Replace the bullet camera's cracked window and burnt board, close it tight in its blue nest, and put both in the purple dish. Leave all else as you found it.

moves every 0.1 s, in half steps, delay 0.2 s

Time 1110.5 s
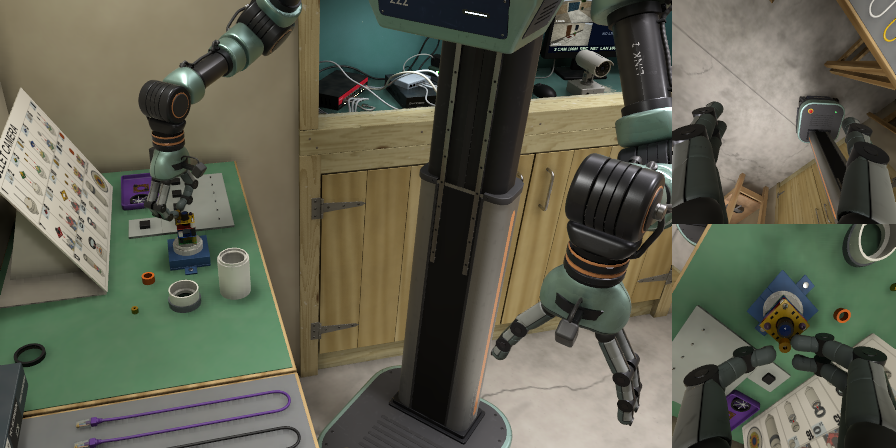C532 R425672532499600497454497411014t500484629i512515630m488515630e466596601 L568634387500600500418500558126t500575645i512426647m488426647e612601447

Rt500504500i500495500m500495500
Rt500498500i500501500m500495500
Ri500501500m500495500
Rt500500499i500499499m500498500
Rt500505497i500495498m500499498
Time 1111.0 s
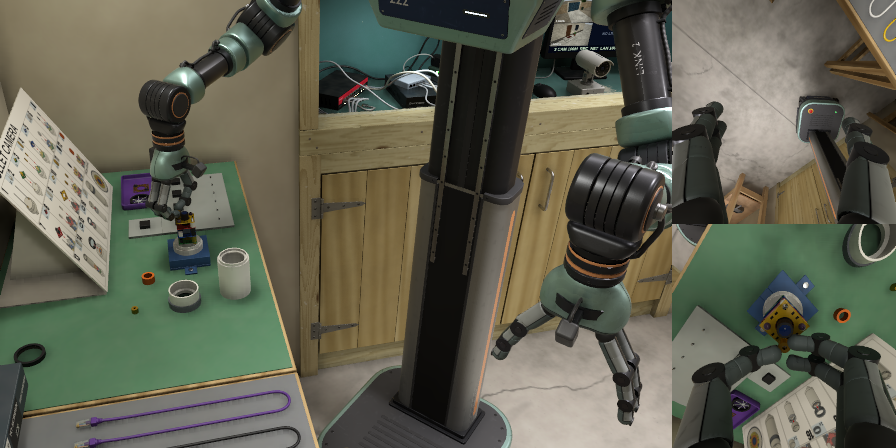C532 R425671532499600497454497411005t500488630i512512631m488508630e466596601 L568634387500600500418500558126t500575645i512426647m488426647e612601447

Rt500508496i500493497m500497497
Rt500506497i500495498m500498498
R502498500500506500500i500494498
R502498502500518500500
R502498502500542500500i500493497
R504500504500574500500m500499500
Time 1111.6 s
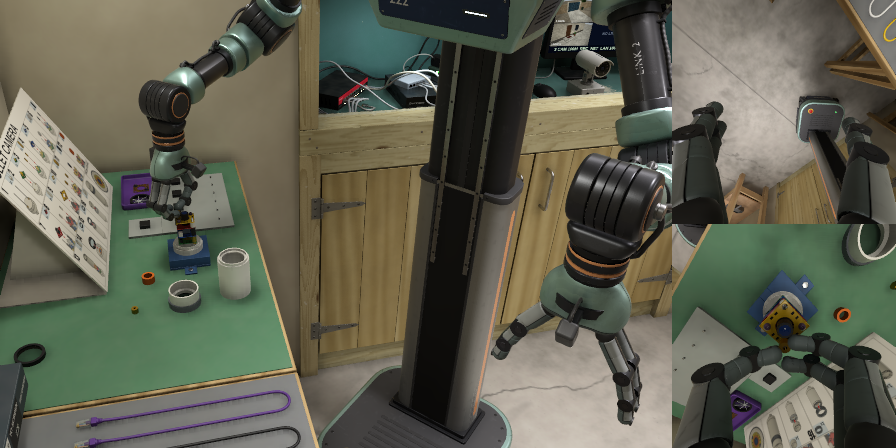C532 R425671532499600497449497414001t500489629i512512631m488504628e466596601 L568634387500600500418500558126t500575645i512426647m488426647e612601447

R506500503500598500500
R508498503500606500500t500506497
R506498503500588500500t500507496i500492496m500498499
R504500502500546500500i500491495
hold
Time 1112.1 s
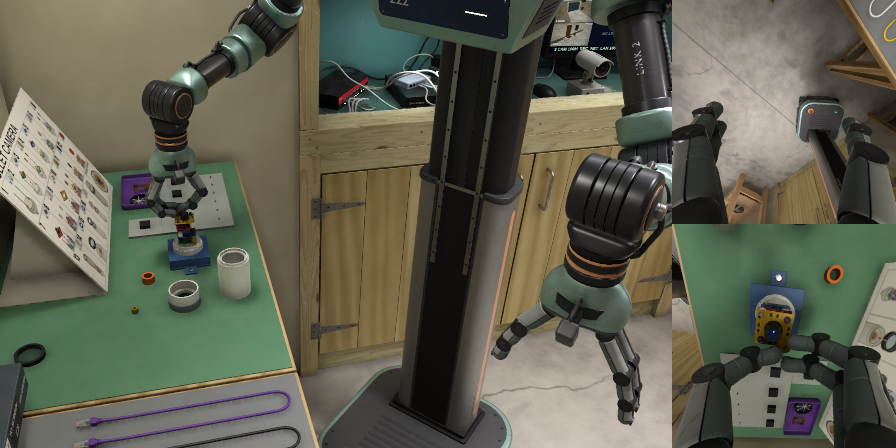C532 R426671533497600499404497473001t500490629i512512631m488503628e467597601 L568634387500600500418500558126t500575645i512426647m488426647e612601447

Rt500508496i500490495
Rt500509495i500489494m500498499
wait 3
R500500500500502500500t500504497i500494497
R500500500500504500500t500500501i500499500m500501500
R500500500500502500500t500498500i500501500m500502500
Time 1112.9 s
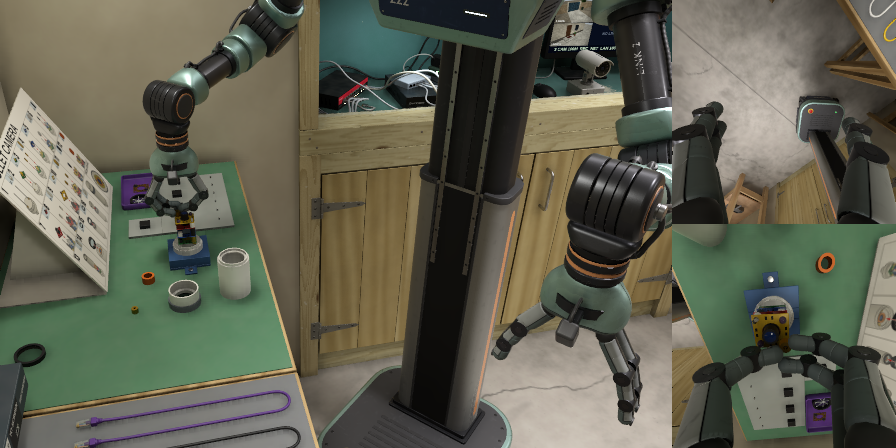C532 R426671533497600499402497478000t500490629i512512631m488501627e467597600 L568634387500600500418500558126t500575645i512426647m488426647e612601447

R500500500500494500500t500497500i500503500m500503500
R500500502500468500500t500496499i500505500m500504500
R498498502500442500500t500495500i500505500m500509502
R498498502500420500500t500497500i500501500m500509503
R496498500500410500500i500499499m500508502
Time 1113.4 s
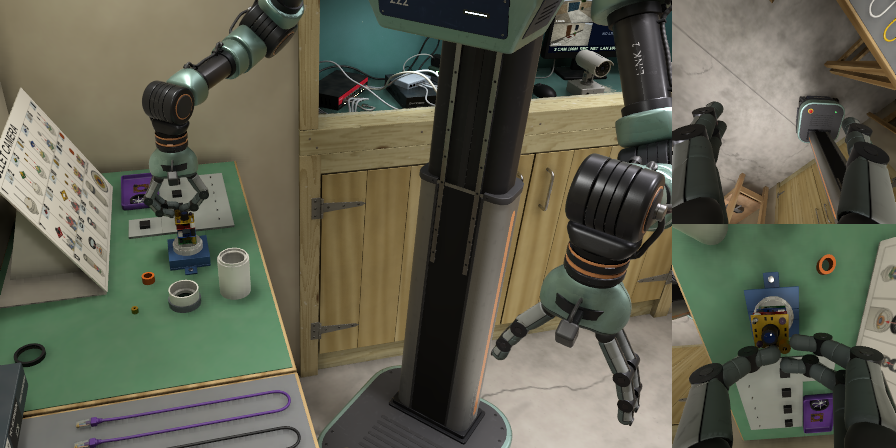C532 R426672533497600499406497465006t500487629i512515631m488504627e467597600 L568634386500600500418500558126t500575645i512426647m488426647e612601447

R498498500500412500500i500498499m500505502
R498498498500426500500
R500498500498456500500i500499500
hold
hold
